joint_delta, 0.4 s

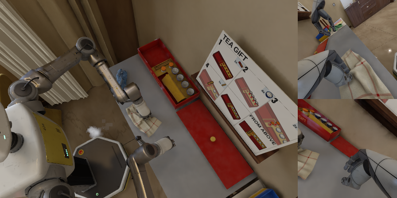R joints 46 63 -73 133 22 -77 88, 545 -206 113, 0 0 -100, 100 1 0, 24, tips 15 31 134, 25 71 135, 6 71 135, -12 71 132. L joints 64 45 -92 111 62 -31 4, 534 25 16, 0 0 -100, -14 99 0, 0, tips 17 -43 133, 18 -59 134, 7 -49 68, -11 -47 60. Torso joints 761. Base. Camera 448 -347 1169, 14 37 -92, 88 -48 -6

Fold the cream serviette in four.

R500500500501500500500501t500500500i500500500m500500500 L507509505513508498502500t501487495i502512495m500500500r500500500 B500500500
